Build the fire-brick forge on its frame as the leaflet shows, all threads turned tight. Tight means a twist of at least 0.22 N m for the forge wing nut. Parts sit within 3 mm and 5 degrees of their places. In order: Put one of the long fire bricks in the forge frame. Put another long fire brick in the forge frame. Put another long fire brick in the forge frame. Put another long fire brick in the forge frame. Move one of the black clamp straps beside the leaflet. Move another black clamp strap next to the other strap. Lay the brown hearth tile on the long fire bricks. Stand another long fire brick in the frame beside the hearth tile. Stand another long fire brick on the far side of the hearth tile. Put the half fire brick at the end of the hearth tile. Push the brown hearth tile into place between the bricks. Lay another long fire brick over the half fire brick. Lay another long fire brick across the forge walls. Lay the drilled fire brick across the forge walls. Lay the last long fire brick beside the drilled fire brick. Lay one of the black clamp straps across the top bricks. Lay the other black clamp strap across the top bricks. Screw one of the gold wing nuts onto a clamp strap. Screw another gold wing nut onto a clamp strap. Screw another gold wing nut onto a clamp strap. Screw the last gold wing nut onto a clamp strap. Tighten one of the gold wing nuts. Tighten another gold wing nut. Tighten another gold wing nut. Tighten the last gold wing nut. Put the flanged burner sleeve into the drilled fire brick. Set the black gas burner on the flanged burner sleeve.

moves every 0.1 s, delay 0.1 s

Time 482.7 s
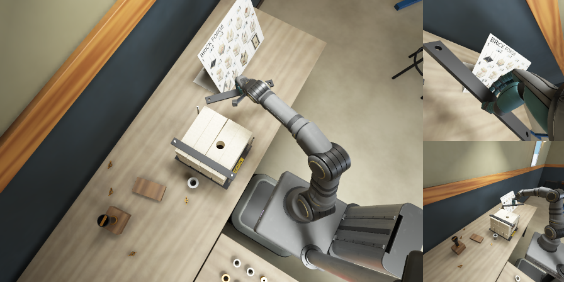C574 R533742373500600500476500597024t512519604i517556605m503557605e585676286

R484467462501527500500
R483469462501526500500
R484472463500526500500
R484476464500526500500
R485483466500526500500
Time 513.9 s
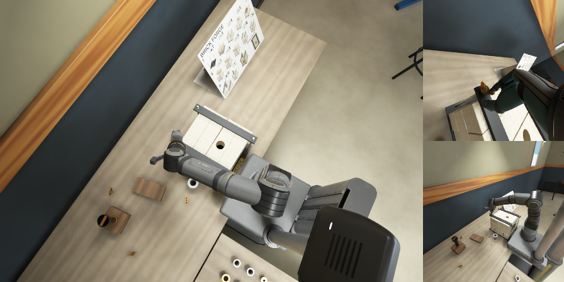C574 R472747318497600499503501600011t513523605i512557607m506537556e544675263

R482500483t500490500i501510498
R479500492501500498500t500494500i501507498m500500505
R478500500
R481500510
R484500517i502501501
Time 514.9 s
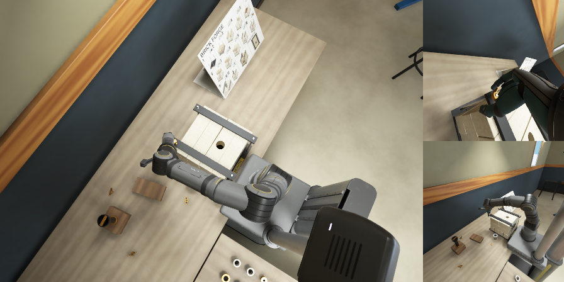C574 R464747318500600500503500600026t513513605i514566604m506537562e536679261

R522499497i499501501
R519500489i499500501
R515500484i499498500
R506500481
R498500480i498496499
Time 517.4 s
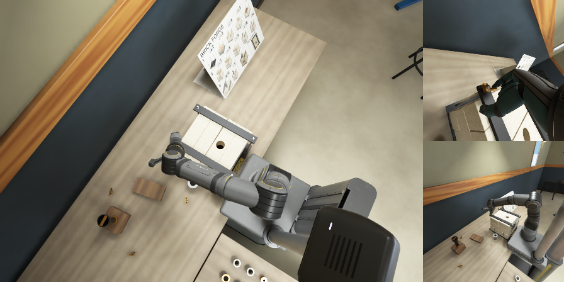C574 R471747318499600500502500600028t513513605i512570605m506537562e542676262

R500500499i500494500
R502500491
R503500481i500494500
R498500478
R491500481i501493500
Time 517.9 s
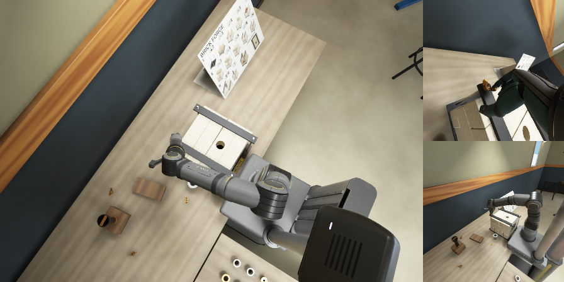C574 R471747316499600500503500600027t513513605i512569605m506537562e543676261

R483500490i501493500
R479500499
R480500508
R483500515i502498500
R490500521
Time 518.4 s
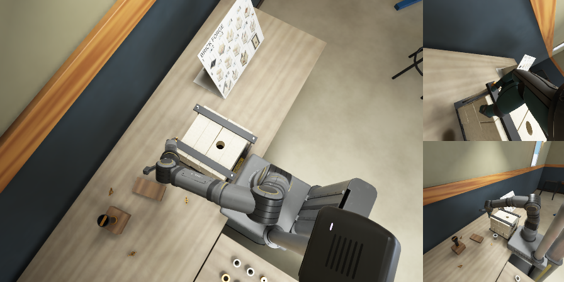C574 R467747312500600500503500600024t513513605i512562605m506537562e539679259

R497501523i501502500
R507501521i500504500
R514501517i500506500
R519500510i500507501
R522500503i500508501
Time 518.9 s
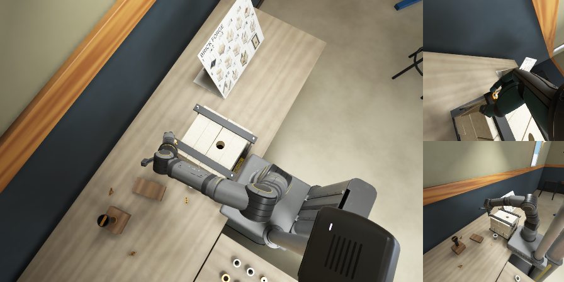C574 R465747319500600500502500600023t513513605i514560605m506537562e536679261

R521500494i499506500
R519500487i498505500
R511500482
R503500479i498499500
R494500481i499496500
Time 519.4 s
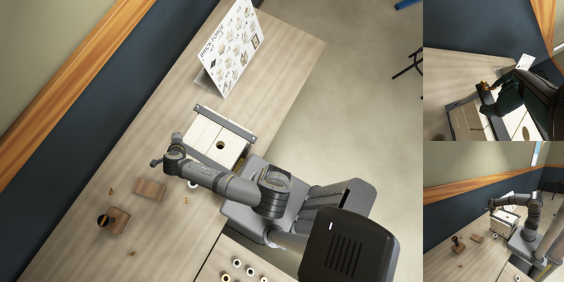C574 R472747317499600500502500600028t513513605i513571606m506537562e544676262

R487500484i500494500
R482500492i500493499
R478500499i501492499
R479500507
R481500514i502495500
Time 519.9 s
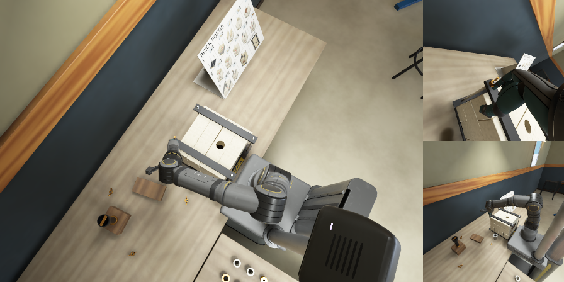C574 R468747312500600500503500600027t513513605i511568605m506537562e541678259

R488501520i502497500
R496501523
R506501522i501502501
R513500518i501505501
R519500511i500506501
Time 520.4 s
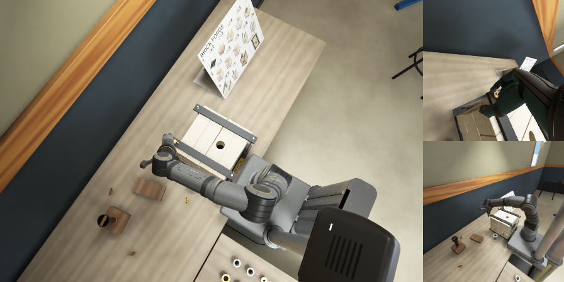C574 R464747317500600500503500600023t513513605i513559604m506537562e535680260

R522500504i500507501
R521500496i499506501
R519501489i498505500
R512500483i498502500
R505500480
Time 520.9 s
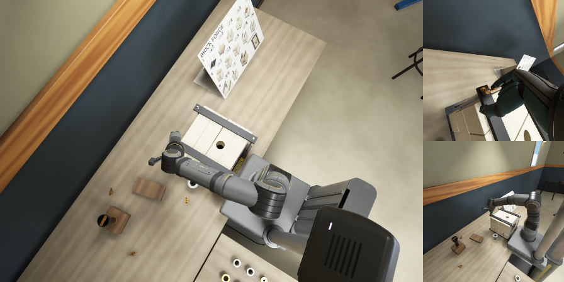C574 R471747319499600500502500600027t513513605i514568606m506537562e542676262

R498500484i499497500
R495500491i499495500
R495500497i500493499
R496500500i500491499
Ri501491499
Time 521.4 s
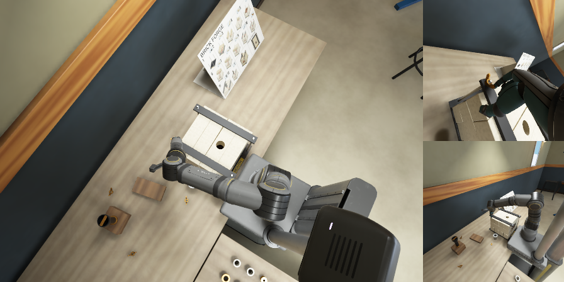C574 R472748314500600500503500600029t513513605i511572605m506537562e544676261

Ri501491500
Ri502491500
Ri502490500
hold
Ri502491499
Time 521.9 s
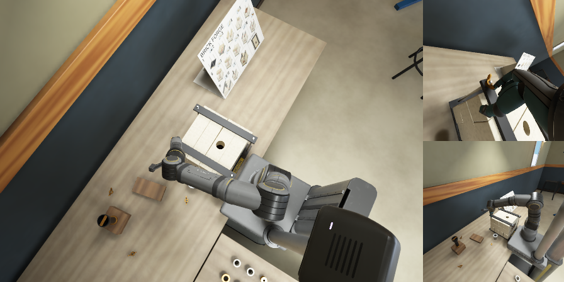C574 R471748314500600500503500600027t513513605i512568605m506537562e543676261

Ri502491499
hold
Ri502492499
hold
R499499499t500504500i501497500
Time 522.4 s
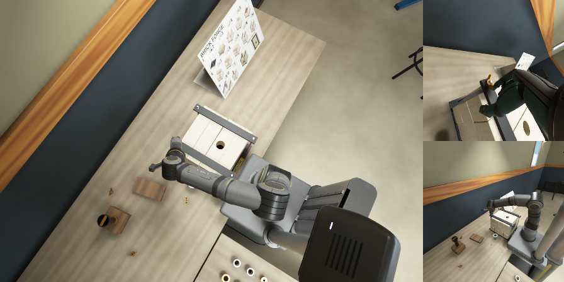C574 R471748314500600500503500600026t513513605i512566605m506537562e543676261

R501498501i500495500
R499495501500498500500t501508499i501491499m500500498
R493490499500496501500t501509498i501488498m500500497
R481491493500492503500
R463502484499486505500t499496501i500499501m499500502
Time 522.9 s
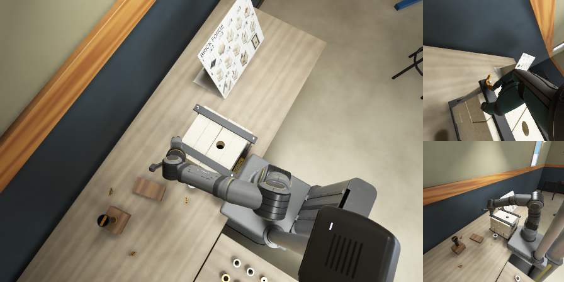C574 R472747314500600500502500600019t513518604i512564605m506537561e544676261

R448517477499481507500i501501501
R438529473498478509500i501500501m500500502
R435536474498477509500i501500500m500500501
R438535474497477509500m500500501
R439536474497477509500
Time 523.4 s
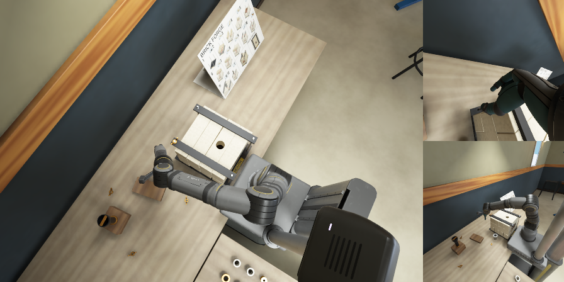C574 R453752306491600498479500598020t513517605i513562606m505536562e536680258

R439536474496477509500
R438537474496477509500
R438536474495477509500
R438537474495477508500
R438537475494477508500
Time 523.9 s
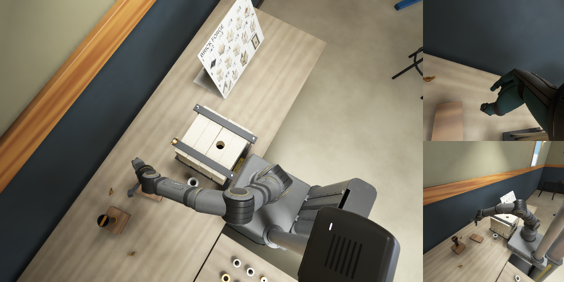C574 R428766295483598490450500587021t513516605i513563606m505536562e521689259

R439538475494477508500
R438538476493477508500
R439538476493478507500
R440539477492479507500
R448539480493482506500
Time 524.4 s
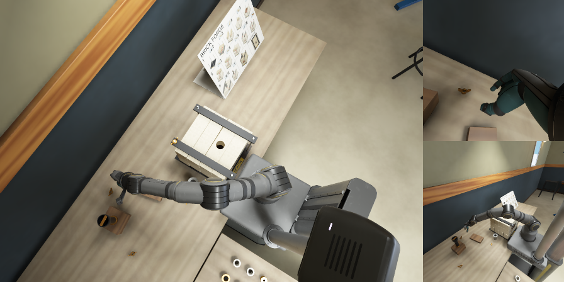C574 R406780285479595478428500569021t513516605i513563606m505536562e505704270

R464539488494487505500
R480534495
R492523500
hold
hold
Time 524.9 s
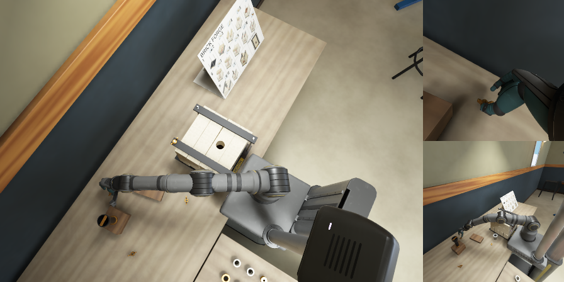C574 R390796279479592467416500554021t513516605i513563606m505536562e497725279

hold
hold
R500507501
R500515501
R500520501
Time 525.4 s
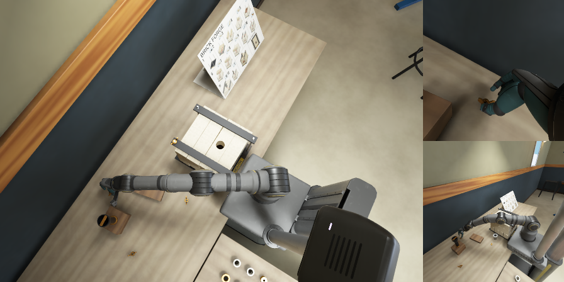C574 R390797279479592467416500554021t513516605i513563606m505536562e496727279

R501519501
R501512501
hold
hold
hold
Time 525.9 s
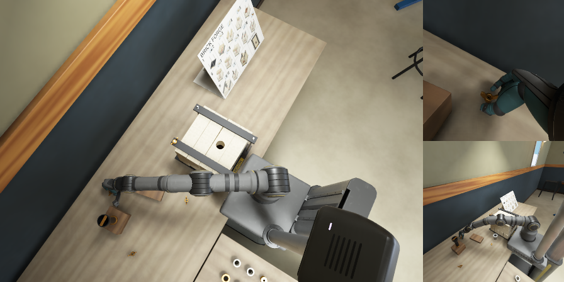C574 R390803279479592467416500554021t513516605i513563606m505536562e496732280

Rt500504500i499497500
Rt500506500i500494500
hold
Rt500506500i500494500
Rt500506500i500494500
Ri500494500
Rt499506500i500493500
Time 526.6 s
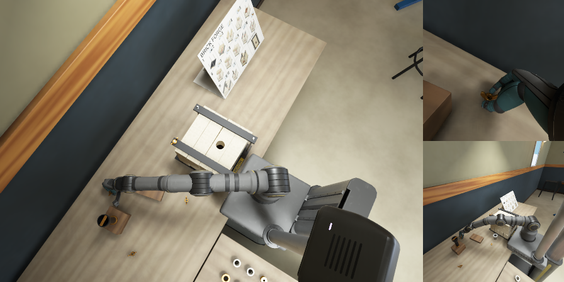C574 R390803279479592467416500554011t513522605i513556606m505536562e496732280

Rt499506500i500493500
Rt499504499i500496499
Rt500508497i501493497m500500499
Rt500512496i502489496m500500497
Rt500510497i501492497
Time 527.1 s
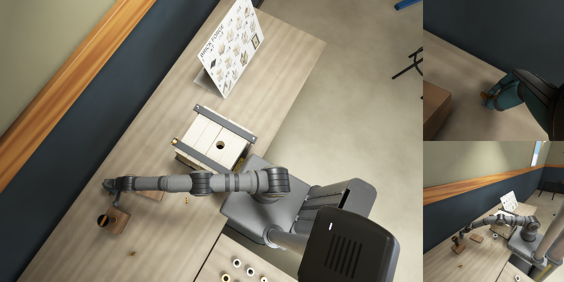C574 R390803279479592467416500554006t513525605i513551606m505536562e496732280

R500500501t500506498i501495498m500500497
Rm500500497
hold
Rm500500498
hold
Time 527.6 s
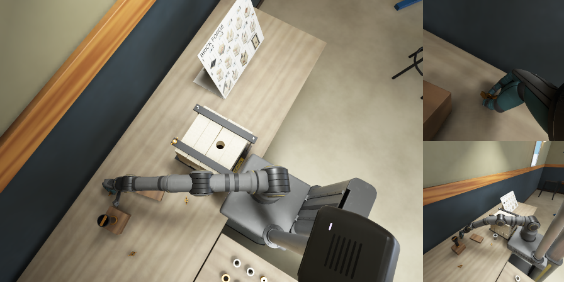C574 R390803279479592467416500554005t514525605i513551605m505537557e496732280

hold
R500489501
R501477501
R503458503500499500500
R507446506
R519442517500497500500
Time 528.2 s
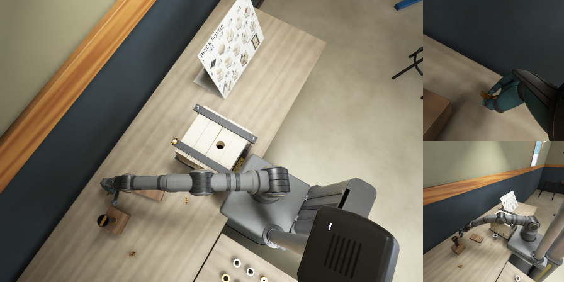C574 R390796279479592467415500553005t513526605i513551605m505537557e496727280

R532447528500496500500
R544455537500494500500t501507498i501494498m500500499
R551461541500493499500t501508498i501493498
R554466543500492499500t501509498i501492498m500500498
R555469544500492499500t500510497i501490497m500500498
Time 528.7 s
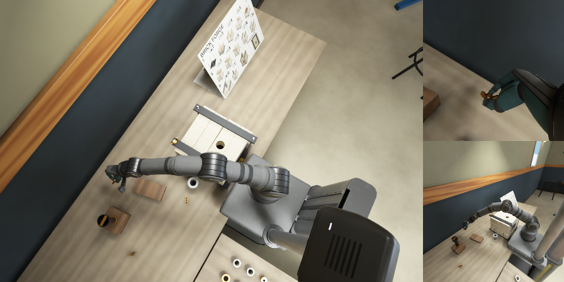C574 R404777291481592466412500548005t514526604i513551605m505537556e505702288

R556471545500492500500t501511497i502489496
R556472546500492500500m500501498
R556474547500491500500t501511497i502489496
R556475547499491500500
R556475548499491500500
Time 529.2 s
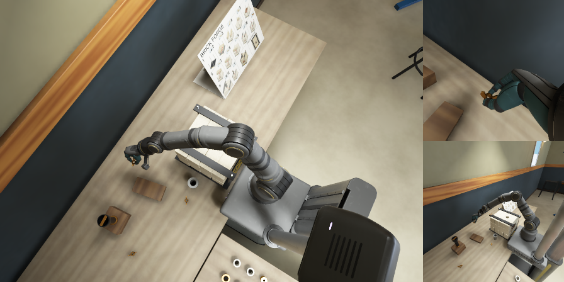C574 R426766308484592464408499539005t514526604i514550605m505538553e524688306

R556475548499492500500
R556475548500492500500
R556476548500492500500
R556476548500492499500
R556476548499492499500
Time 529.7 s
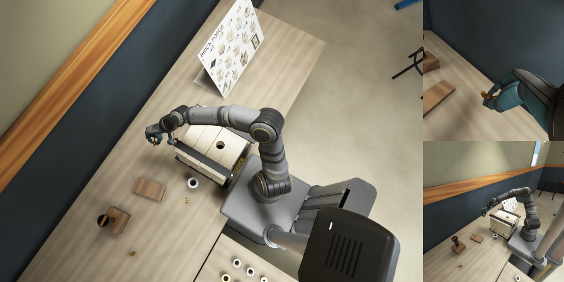C574 R448757326488592463404499528005t514526605i513550605m505538553e545682316

R556476548499492500500
R556476548499492500500
R556475549499492500500
R556475548499492500500
R556476548499492500500
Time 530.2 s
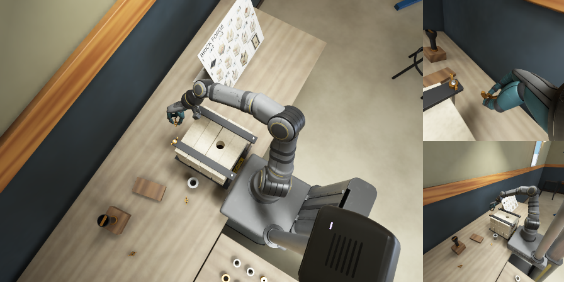C574 R471748344493592462402500518005t514526605i513550605m505538553e560681317

R554479546500493500500
R544488538500494500500
R532498527
R518503515
Rt501508498i501493498
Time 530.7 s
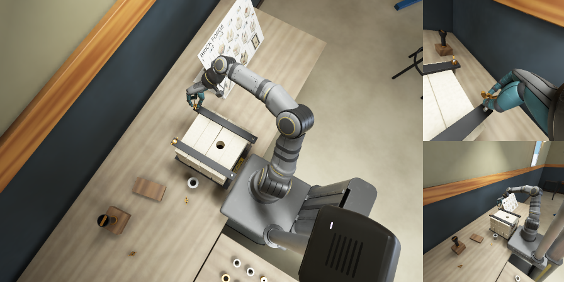C574 R488742358496592461400500510005t514526605i513550605m505538553e567683319

R502502503500499500500t501506499i500495499m500500501
hold
Rm500499502
Rt501505498
R500501500
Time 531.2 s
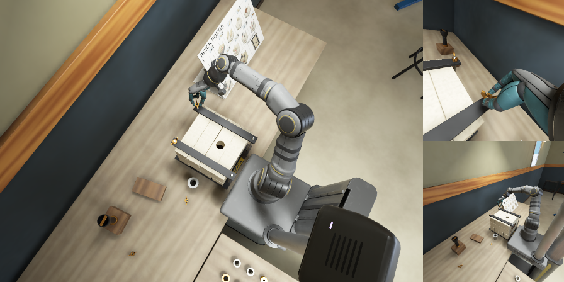C574 R490743360496592461400500509005t514526605i513551606m505537554e567684321

R501504501501500501500
R501506501501500502500
R501507501
R500506500
R500505500
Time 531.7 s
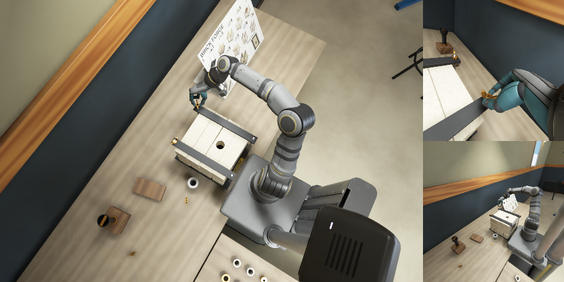C574 R491745360495592462400498509005t514526604i513551606m505537555e568684321

R500504500
hold
hold
Rt499505499m500500501
hold
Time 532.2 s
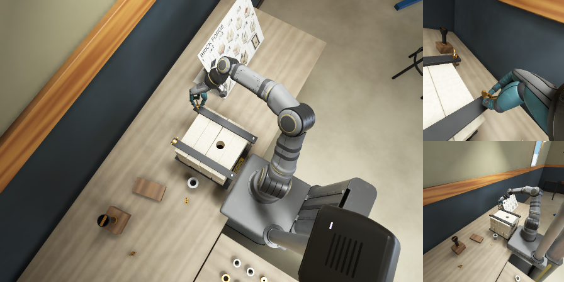C574 R491746360495592462400498509005t514526604i513551606m505537555e568685321

hold
R499500500
R499502500
R499503500
R499504500
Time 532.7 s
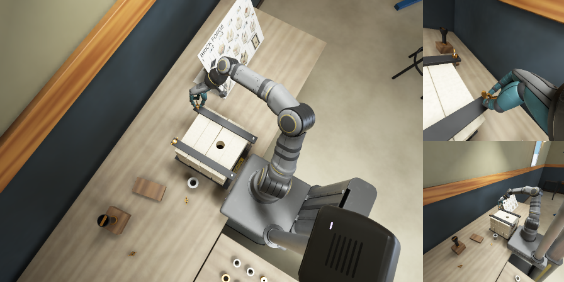C574 R490746360495592462400498509005t513526604i513551606m505537556e568685321

R500504501
R500504501
R500503501
R500503500
Rt500506499i501494498
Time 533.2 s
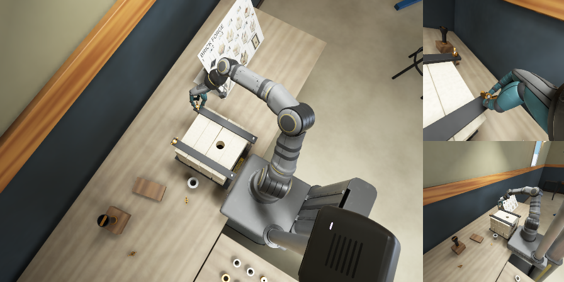C574 R490748360495592462400498509005t514526604i513551606m505537556e568685322

Rt500507498i501493497
Rt500508498i501491497m500501499
Rt500509497m500501498
Rt501510497i502490497
R499501501t501511497i502488496m500500498
hold
Rt500511497
Rt500508498i501492498
R500498500t500503499i500497499
R502497502t500499500i500501500
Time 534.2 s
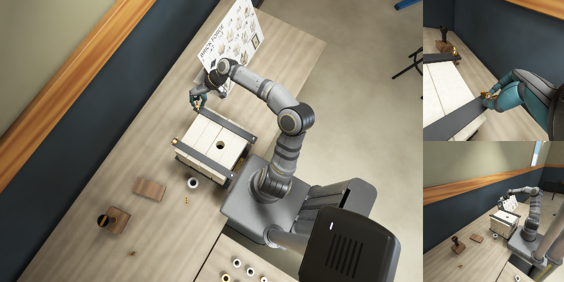C574 R490748360495592462400498509005t514526605i513550605m505538553e568685322

R509496510t500499500i500501500
R518497518t500498500i500502500
R525498515t500497500i500501500
R527499505501500500500t500494500i500504499m500500502
R524499493502500500500t499490500i500509499m500500505
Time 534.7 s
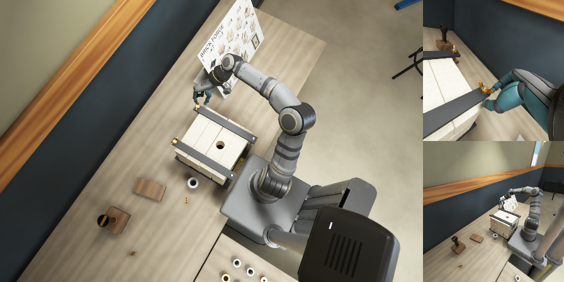C574 R496747364495592462400498509012t514523605i513558606m505538553e570686323

R518499483504500500500t499491500i501510498
R510499478505500499500i501507499m500500505
R502499477506500499500i501503499m500500504
R492500479506500499500m500499504
R484500483506500499500
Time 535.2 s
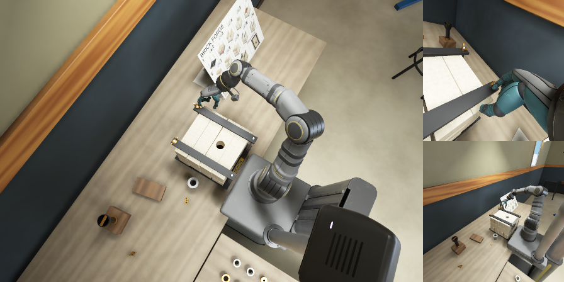C574 R501747359495594467400498509027t513514605i512569604m505537560e572680314

R479500489506499499500i503500501
R476500497506499499500i502501501
R478500505506499499500i502502501
R482501511506499499500i502505501
R489501516506500499500i501510502
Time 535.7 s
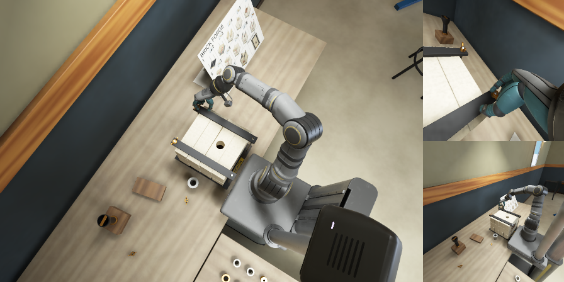C574 R495747357496597476400498509021t513513605i514558604m505536562e569678311

R496502521506500499500i500513502
R506501520506500499500i500510501
R515500516507500499500i500505500
R519499508507500499500i498501499
R521499500507500499500i498496499
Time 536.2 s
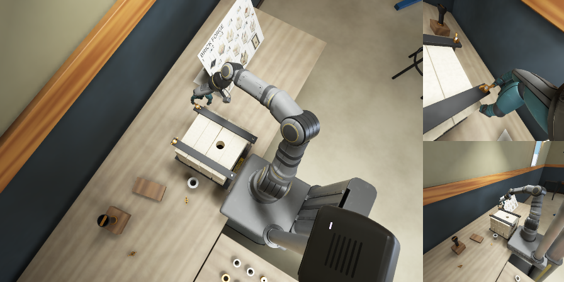C574 R496747364497599484400499509030t513513605i515575606m505536562e569679313

R519499491506500499500i499492500
R514499484506500499500i499494500
R506500480506500499500
R498500478506500498500e486488466
R491501480506500498500i500499500
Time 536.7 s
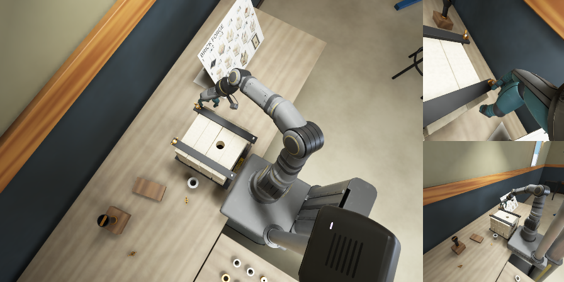C574 R502747359498600493400499509026t513513605i512566605m505536562e568674303

R485501484506500498500
R480501489
R478501496i502500500
R479501504501499500500
R483501514
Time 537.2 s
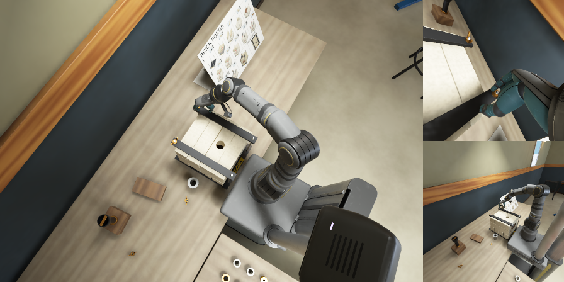C574 R496747355500600500400500509024t513513605i513563605m505536562e563672295

R491501520i501504501
R498501523i500505501
R507501521
R513501517
R513500510i499500499
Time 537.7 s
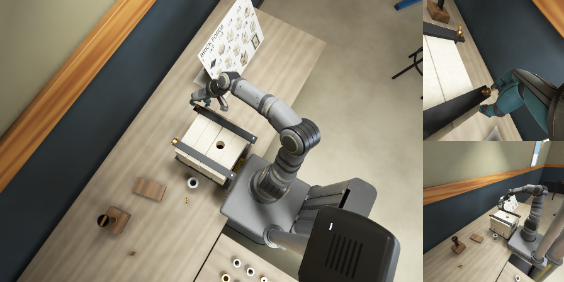C574 R493747361500600500400500508026t513513605i514567606m505536562e567675305

R510500502
Ri498497499
Ri498496500
Ri499494500
hold
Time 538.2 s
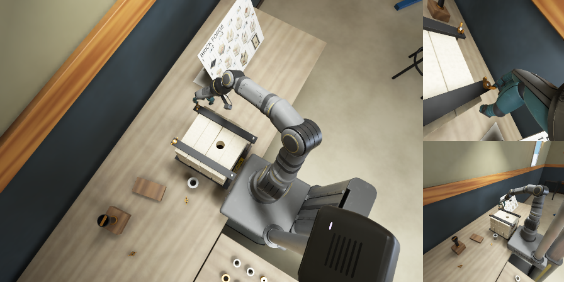C574 R497747363500600500400500509027t513513605i512570605m505536562e568675305

Ri501493500
hold
R501500500i501494500
R508499496i501494499
R517499491
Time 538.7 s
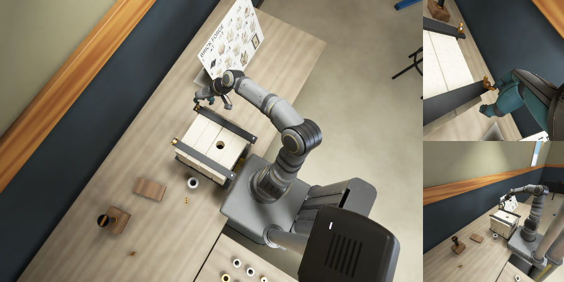C574 R497747363500600500400500509025t513513605i512566605m505536562e568675305

R517499484
R510500480
R497501479i501496500
R488501482
R481501488i501500501
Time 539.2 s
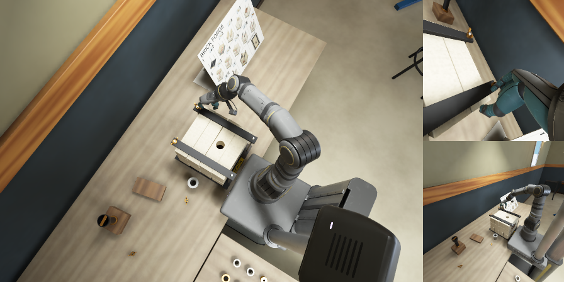C574 R501747358500600500400500509024t513513605i512562605m505536562e564672295

R478501495
R479501503i501503501
R481501511i501505500
R488501518i501506500
R495501522i500507500
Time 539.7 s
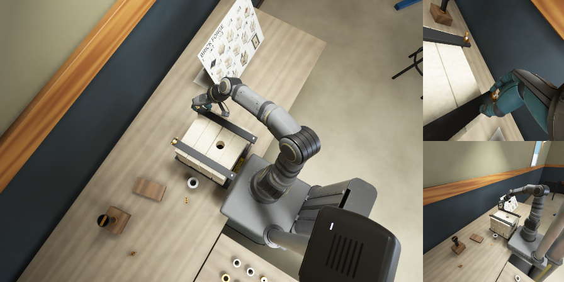C574 R494747356500600500400500509022t513513605i514560605m505536562e565673299

R504501522i499507500
R512501520
R518501514
R521500507i498500500
R520500498i498498500
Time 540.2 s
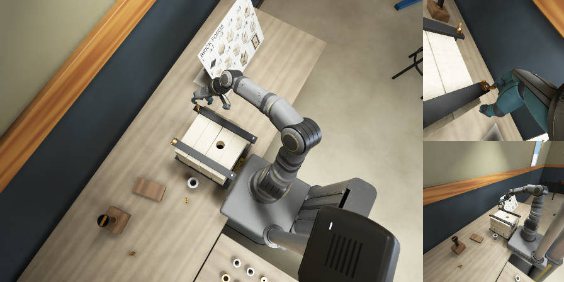C574 R496748364500600500400500509028t513513605i514571605m505536562e568676306

R517499489i499496500
R511500483i500494500e496492476
R504500479i501493500
R496501479i501493500
R488501481i501494500
